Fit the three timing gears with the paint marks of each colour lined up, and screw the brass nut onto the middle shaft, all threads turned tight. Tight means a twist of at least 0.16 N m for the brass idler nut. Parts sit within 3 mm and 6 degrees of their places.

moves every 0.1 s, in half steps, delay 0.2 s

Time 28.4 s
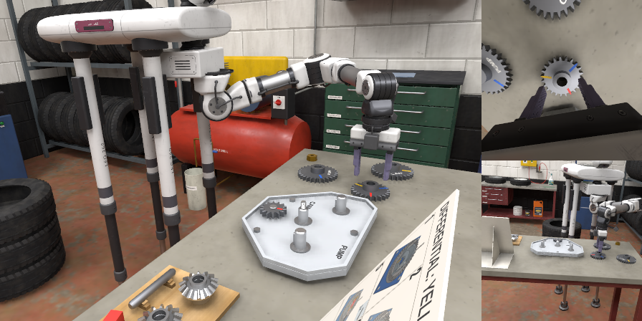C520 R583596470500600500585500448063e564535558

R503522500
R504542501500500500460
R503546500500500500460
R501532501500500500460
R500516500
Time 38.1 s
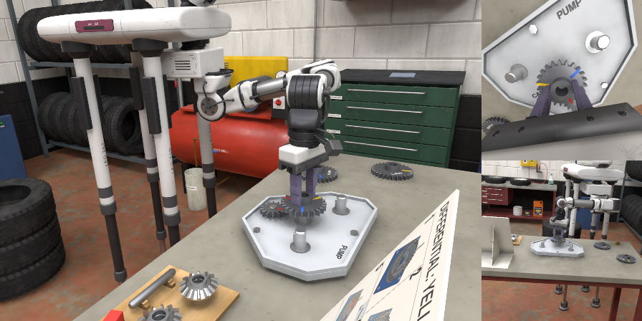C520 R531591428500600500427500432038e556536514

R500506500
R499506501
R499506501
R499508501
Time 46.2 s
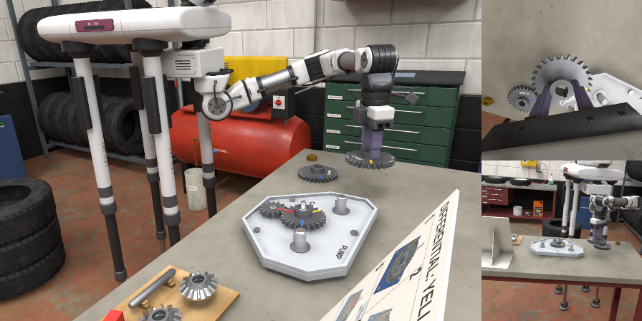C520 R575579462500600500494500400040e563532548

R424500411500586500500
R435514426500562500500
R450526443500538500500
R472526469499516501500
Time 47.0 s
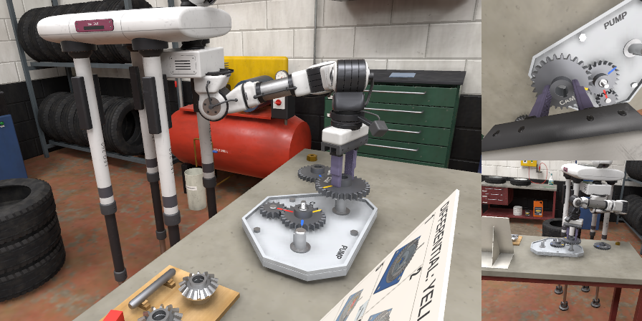C520 R555586437500600500427500432040e561539527

hold
hold
hold
hold
hold
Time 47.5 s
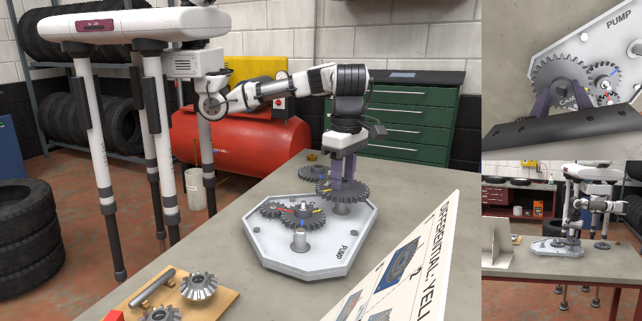C520 R555587438499600500427500431040e561539527

R499490501
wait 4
R500496500500500497500
R499502501
R499504501
R500504503
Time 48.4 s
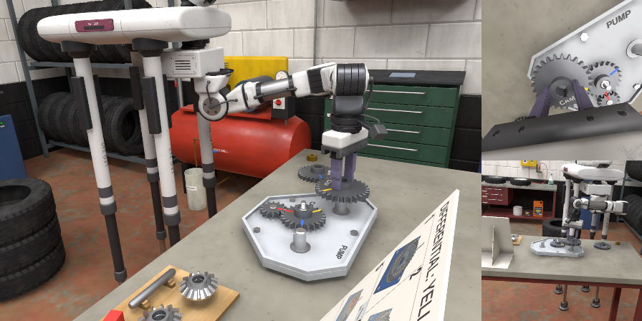C520 R555587438501600500427500431040e561539527

R501502501
R499504501
R499504501
R499504501
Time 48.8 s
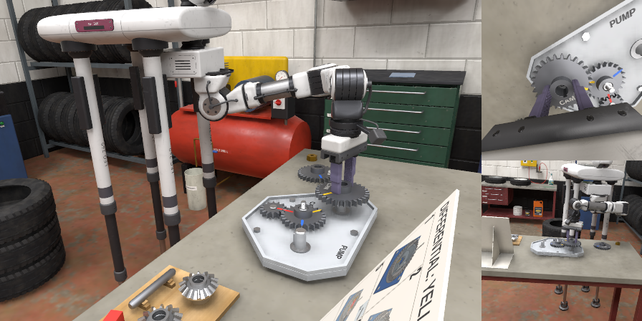C520 R555589438501600500427500431040e562540527

R499504501
R499504501
R499504501
R499504501
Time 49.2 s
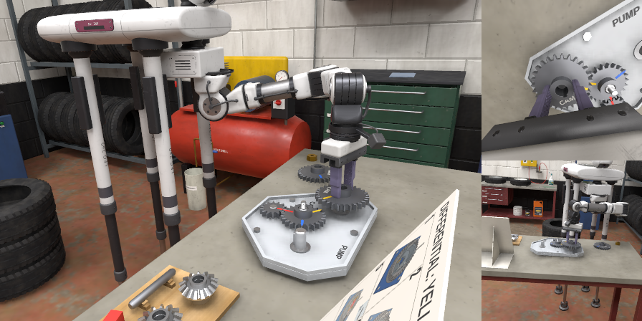C520 R555592438501600500427500431040e562541527

R499504501
R499504501
R499504501
R499502501
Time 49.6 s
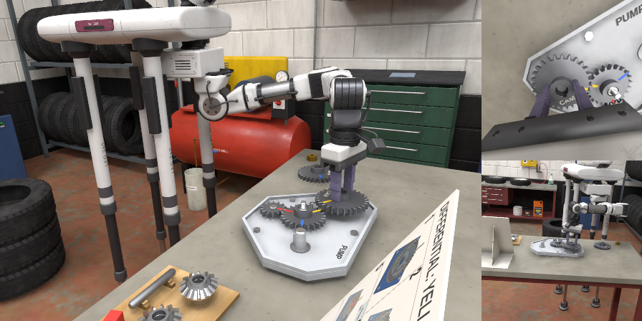C520 R555594438501600500427500431040e562542527

R499502501
R499504501
R499504501
R499504501
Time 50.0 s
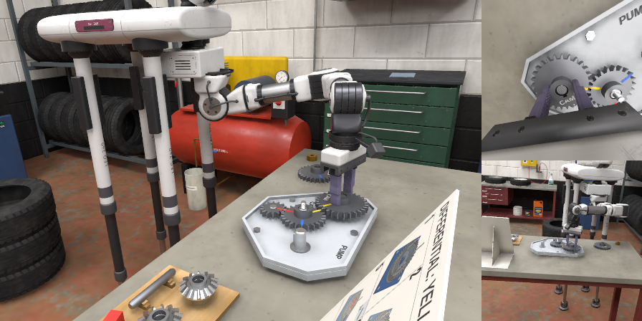C520 R555597438501600500427500431040e562543527

hold
hold
R500492500
hold
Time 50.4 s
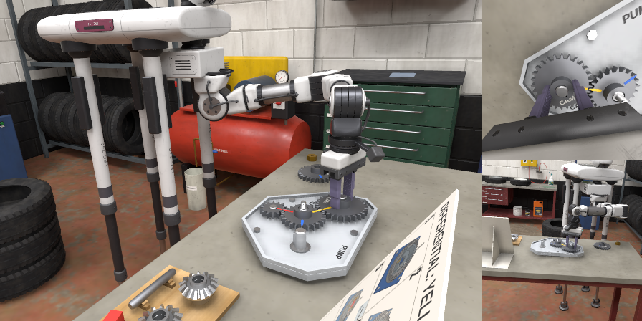C520 R555598438501600500427500431040e562544527

hold
R499492501
R499498501500500500518
hold
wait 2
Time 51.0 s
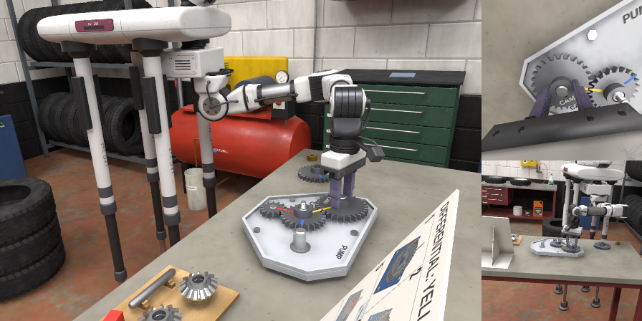C520 R555598438501600500427500431049e562544527

hold
hold
hold
R500486500
R500466503
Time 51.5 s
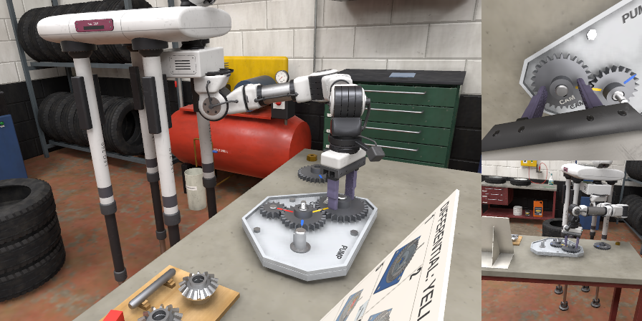C520 R555598438501600500427500431058e562544527

R498440526500492500500
R499428557500482500500
R501432591500462500500
R500450615500442500500
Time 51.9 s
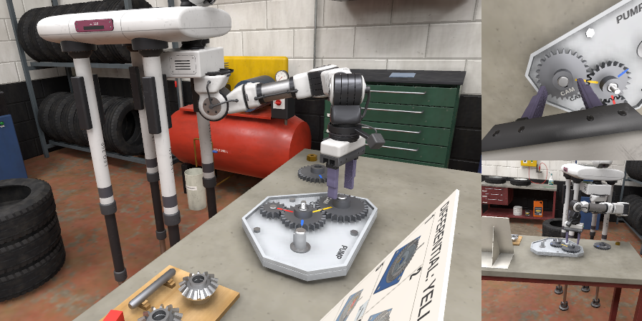C520 R555588443501600500431500427058e563539532

R498470629500426500500
R498486635501418501503
R500498636501414501500
R500510636500414503505
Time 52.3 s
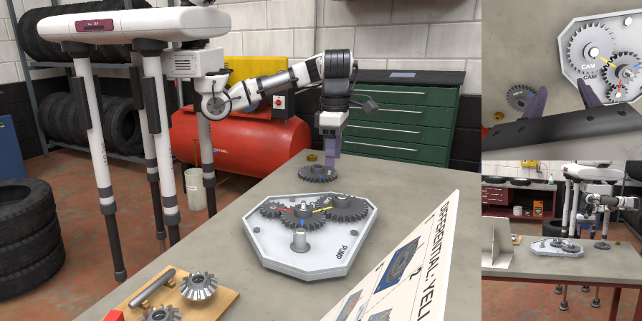C520 R555580467501600499471500404058e563532556

R498522632500418503500
R499536627501422501500
R498548605501440501500
R497556577501460501500
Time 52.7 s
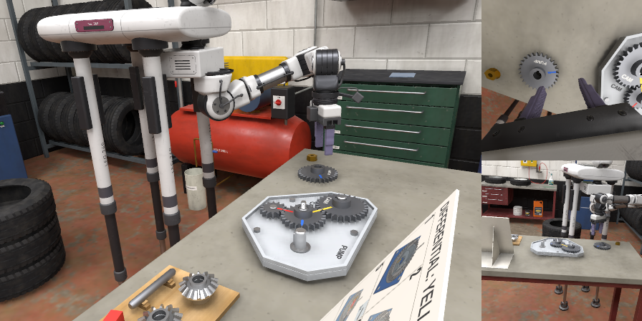C520 R555584493501600500528499404063e557531584

R499552543501480501500
R501540517
R500524503500500500500
R500512500
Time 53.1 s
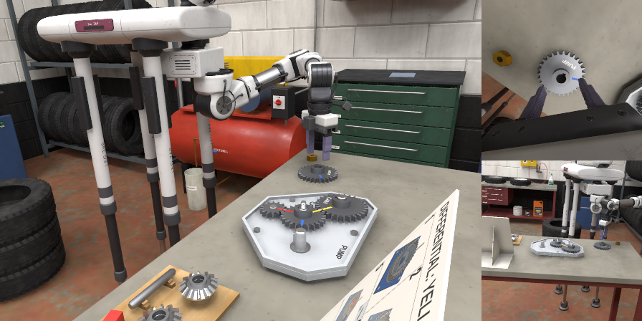C520 R554594504500600500545500411063e553534594

hold
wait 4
R501502499
hold
hold
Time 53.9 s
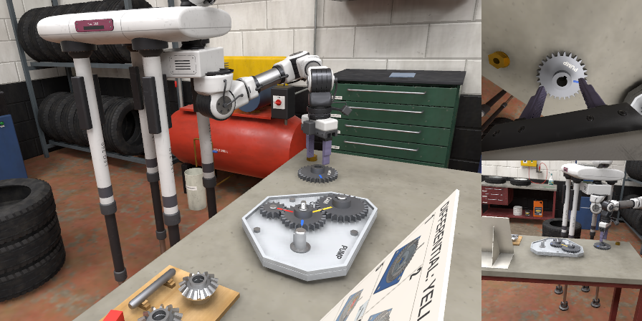C520 R554596504500600500545500411063e553535594

hold
R501522499
R503540500500500500460
R503544500500500500460
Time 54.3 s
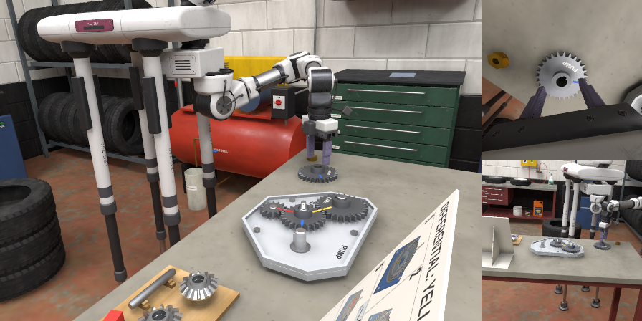C520 R555596504500600500545500411063e553536594

R501530501500500500460
hold
R499504499500500500460
R499500499500500500460
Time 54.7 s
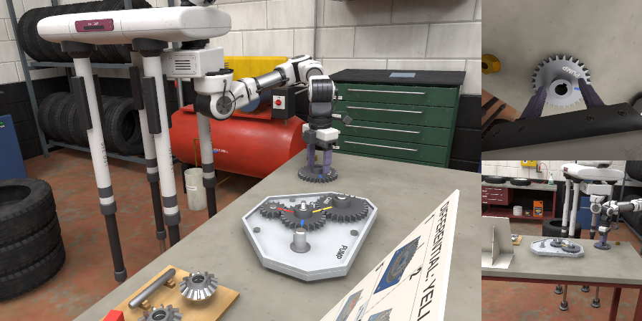C520 R555604504500600500545500411041e554539594

hold
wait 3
R500478497
R498454490500496500500
R490432461500480500500
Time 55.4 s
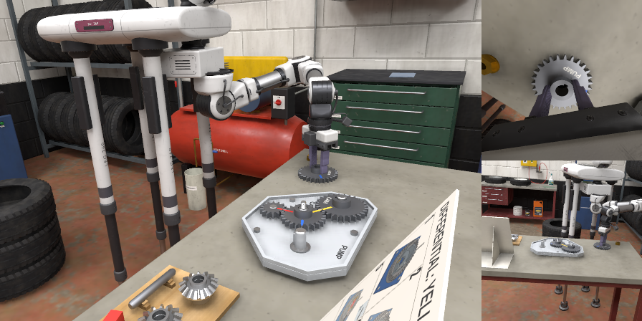C520 R555602504500600500545500411040e554538594

R479418431500460500500
R472426403499434499500e526454404
R470438391499412499500e527468391
R467454388499398499500e529490383
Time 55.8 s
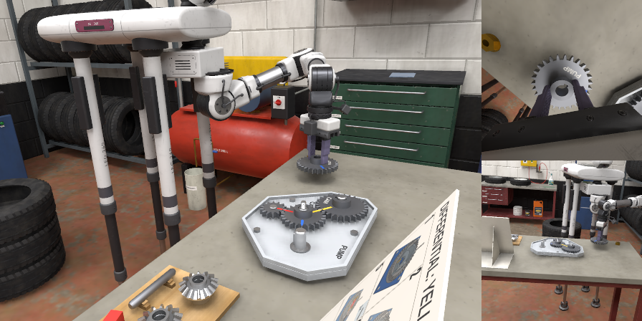C520 R552590492500600500567500425040e557530582

R467460385500394500500e522492379
R466464384499392499500e515496378
R466468384499392499500e502490377
R466470384499392499500e497498377
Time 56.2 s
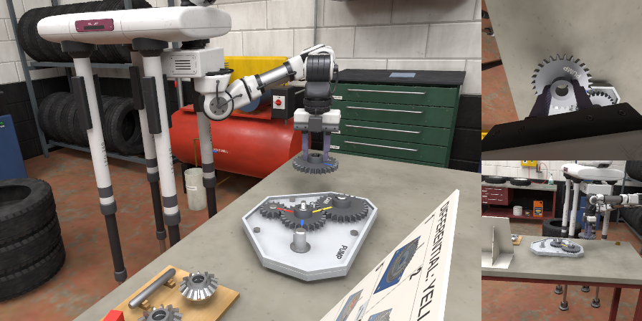C520 R544582466500600500600500498040e562528557

R466474384500392500500
R466478381500392500500e477494381
R466480381499392499500e470500382
R466484381499392499500
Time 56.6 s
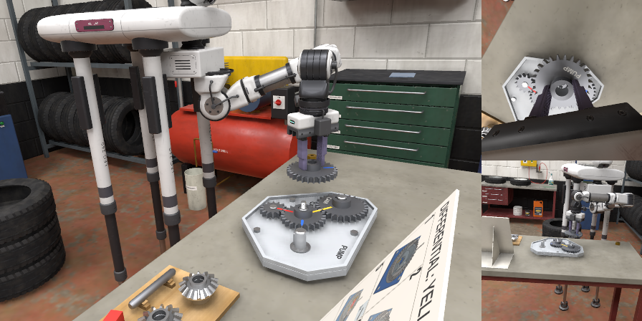C520 R538579445500600501580500560040e559526532

R467488382499392499500
R467494382499396499500
R467500382499402499500
R470510394499424499500
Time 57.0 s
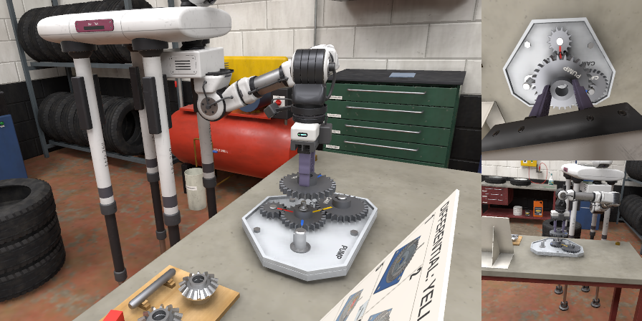C520 R531578421500600501518499598040e549526509

R475520412499448499500
R487526447499474499500
R498524476
R504514496
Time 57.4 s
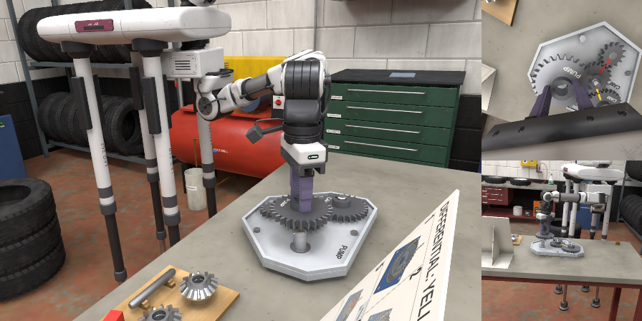C520 R525583403500600500478500597040e538529492

R501504501
hold
hold
R501492501
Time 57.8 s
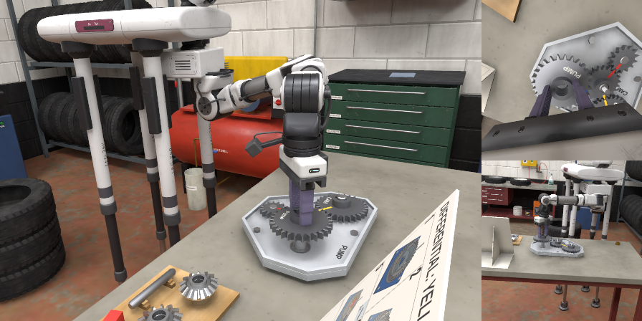C520 R526586402500600500477500597040e538531492

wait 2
R499494501
R500498503500498500500
R500502503
R501504501
R500504500
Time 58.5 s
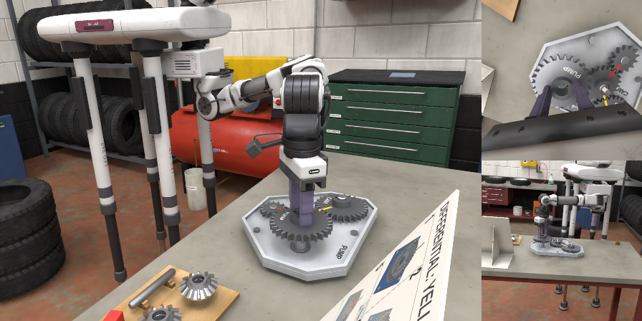C520 R526587403500600500476500597040e539531492

R499504501
R499502501
R500502503
R501504501
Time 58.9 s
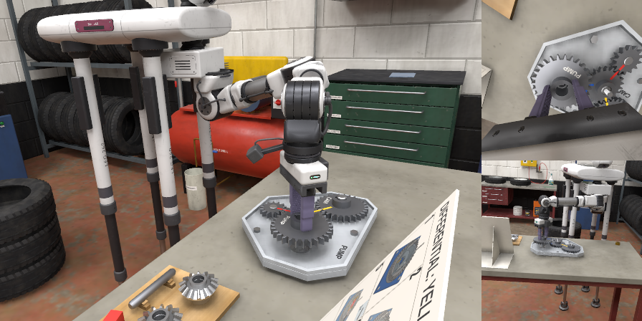C520 R526590403500600500477500597040e539532492

R501504501
R501504501
R501502501
R501504501
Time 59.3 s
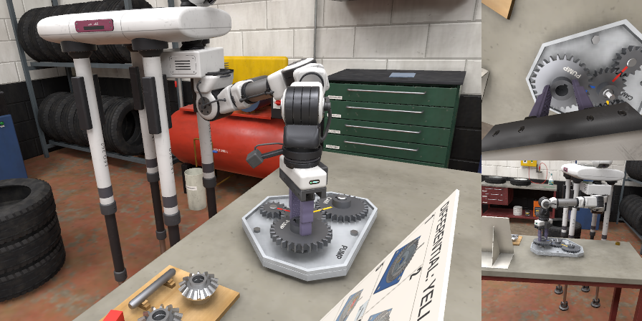C520 R526592403500600500477500597040e539533492

R501502501
R501504501
R501504501
R501504501
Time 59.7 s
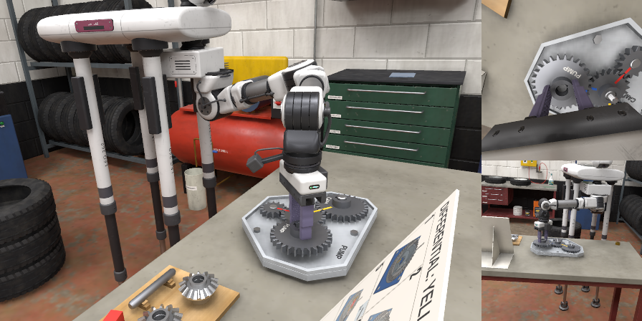C520 R526594402500600500477500597040e540534492

R501504501
R501504501
R501504501
R501502501
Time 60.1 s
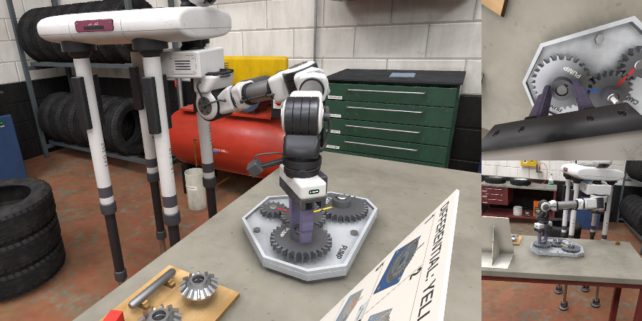C520 R526596402500600500477500597040e540535492

hold
hold
R500492500
hold
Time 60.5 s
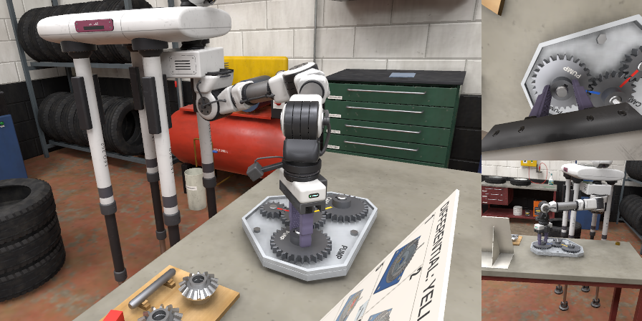C520 R526598402500600500476500597040e540536492

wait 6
R499498501500500500518
hold
hold
hold
hold
R500502500
R500500500
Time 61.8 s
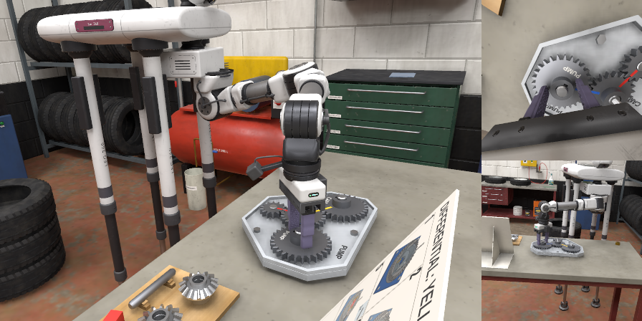C520 R526597403500600500476500597058e540535492

R501482501
R503458508
R510438536500498500500
R515432572500494500500
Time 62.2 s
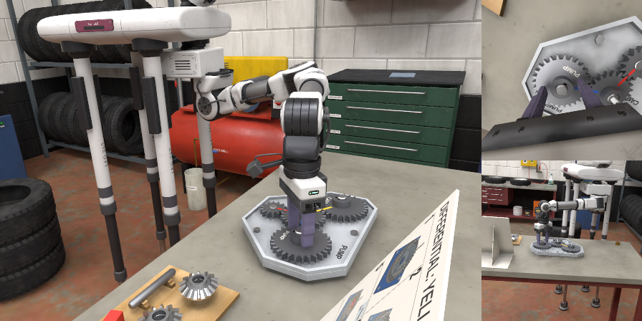C520 R526593403500600500476500597058e540534492

R524440604500486500500e556464595
R527454621500480500500e562478612
R531468632501476501500e567502619
R531476635501476501500e557504624
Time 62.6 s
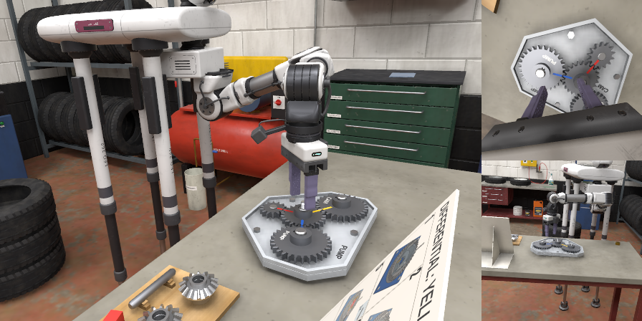C520 R530582421501600499469501595058e550526509

R529484636501474501500e545498628
R529490636503474500497e529488630
R529492636503474500500e519488635
R532496636501476501500
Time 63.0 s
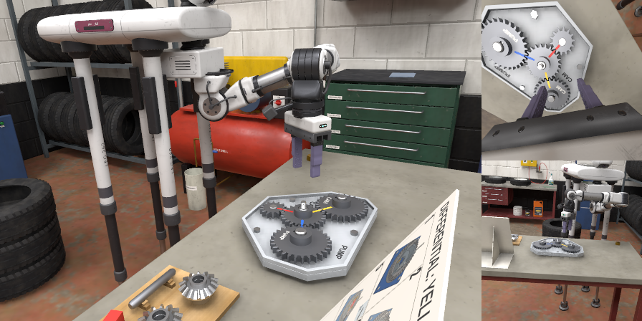C520 R537578451501600499451501587058e559526535

R531500638501476501500
R529504636501474501497
R529508636501474501500e480510642
R529510636501474501500e470520641
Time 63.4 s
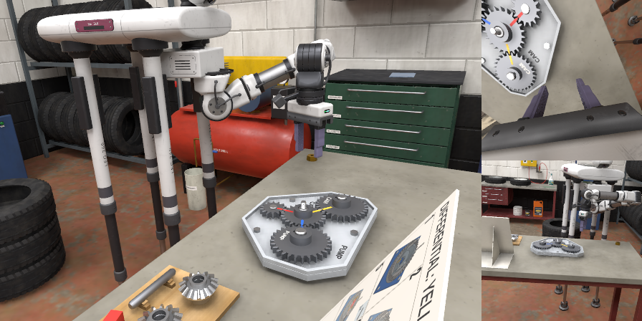C520 R543578478501600499436501577054e559524564

R531514635501474501500e459524639
R531518635501474501500e447526636
R531522635501476501500e437530633
R529528633501476501497e427536626
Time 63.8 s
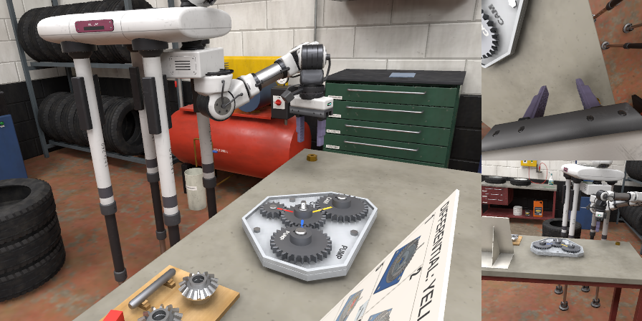C520 R548580502500600499425501566054e552529592

R528536629501476501500e418540618
R527542623501478499500e416544602
R524550604501482499500
R517556579500488500500
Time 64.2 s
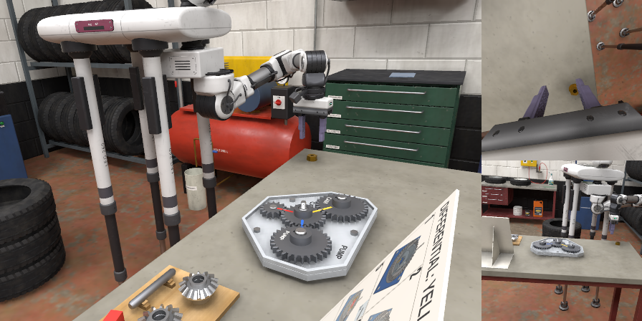C520 R554587528500600499415500553054e536537616

R509552544
R505538518
R502522504
R500512500
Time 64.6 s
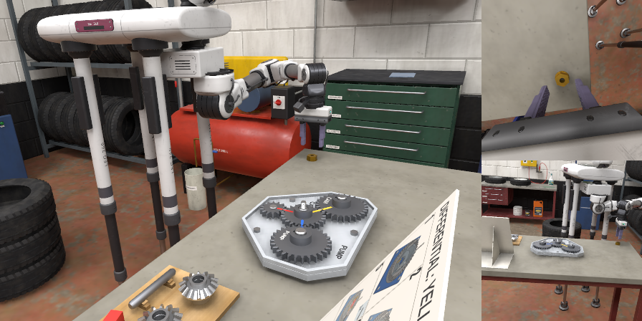C520 R556597539500600499413500549051e528544625

hold
hold
R500500500
hold
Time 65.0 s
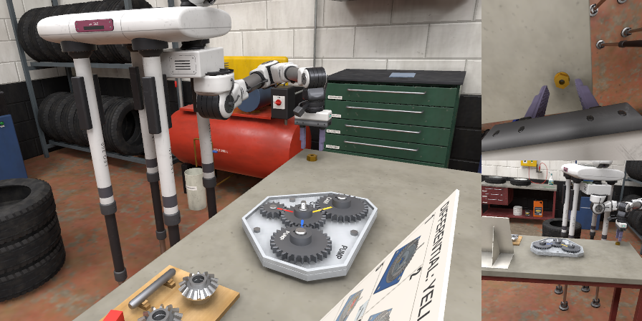C520 R556598539500600499413500549051e528544625

hold
R500520500501496501500
R501538501503494500460
R501542501500494500460
R500530500500498500460
hold
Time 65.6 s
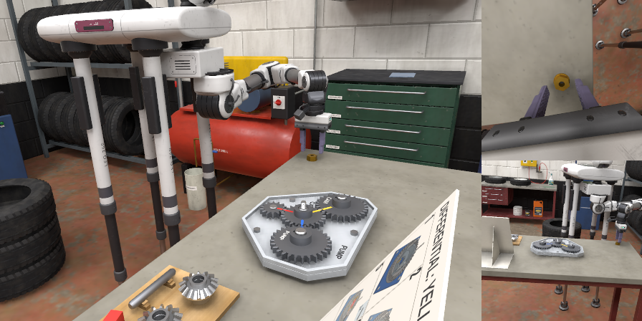C520 R557603539500600501411500546051e529546625

R500506500500500500460
R500500500499500499466
hold
R500500500500500500500
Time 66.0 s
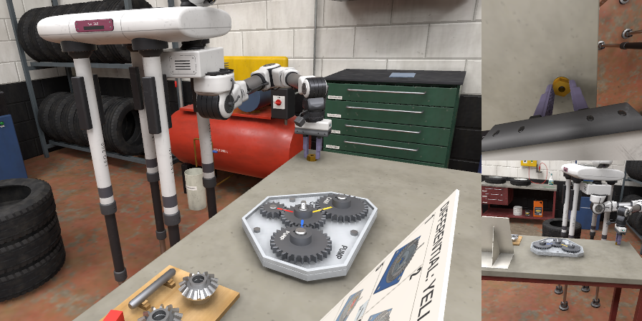C520 R557606539500600500411500546029e529547625

hold
hold
hold
hold
